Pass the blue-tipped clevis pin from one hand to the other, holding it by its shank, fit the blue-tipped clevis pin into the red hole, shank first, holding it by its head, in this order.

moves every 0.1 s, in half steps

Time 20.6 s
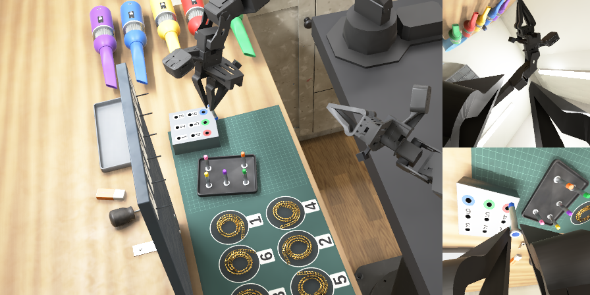C550 R466715454484592463556477420012 L525696427423492564458431441029

R481478498508492543500
R487474497507494537500
R491470498503496530500
R493466498501496522500
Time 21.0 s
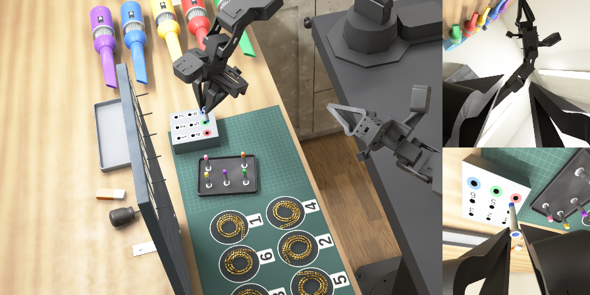C550 R463717454467589469562496422012 L525696427423492564458431441029

hold
hold
hold
hold
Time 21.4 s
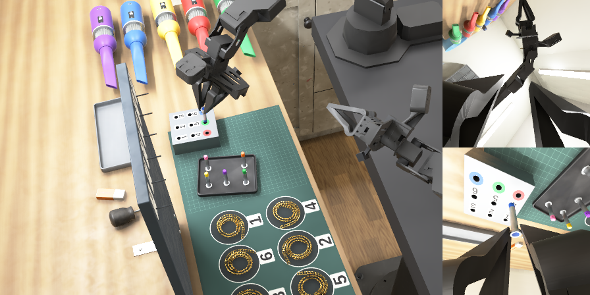C550 R463717455464589470563499422012 L525696427423492564458431441029

R496466499484500504500
R492470500476500502500
R486486501472502496500
R482502504474504496500
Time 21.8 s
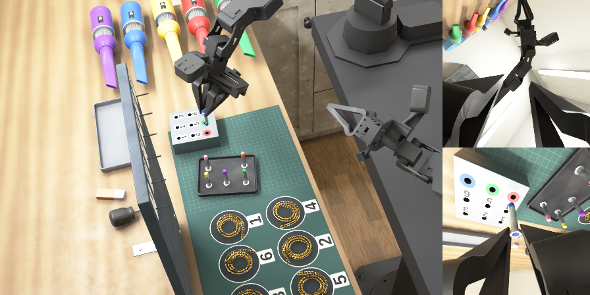C550 R462718454467587462563491423012 L525696427423492564458431441029

R484510504483504496500
R492514500
R493512498
R495506497
